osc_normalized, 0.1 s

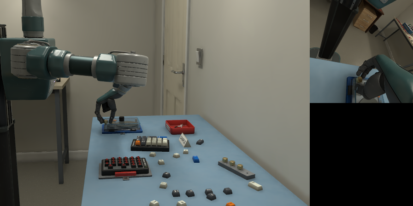R 307 64 904, 0 0 -100, -90 44 0, 20, tips 14 29 124, 24 63 125, 7 64 125, -10 42 57, -22 40 52. Base. Camera 297 -1285 1246, 15 97 -20, 99 -15 1

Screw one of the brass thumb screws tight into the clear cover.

[-0.001, 0.003, 0.003, -0.010, 0.001, 0.321, 0.56, 0.000, 0.000, 0.000, 0.000, 0.000, 0.000, 0.000, -0.007, 0.001, 0.000, 0.000, 0.000, -0.006, 0.007, -0.001, 0.000, 0.000, 0.000]
